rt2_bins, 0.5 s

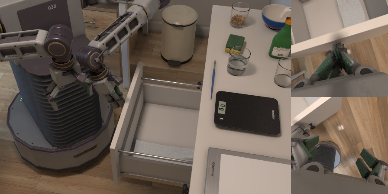R 576 -107 890, 0 0 -100, 0 -100 0, 112. L 561 79 740, 29 29 -91, 70 -71 0, 0. Camera 1404 -364 1739, -58 39 -71, 56 83 0

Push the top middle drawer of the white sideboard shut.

0 128 129 128 128 128 128 0 188 188 123 147 108 127 255
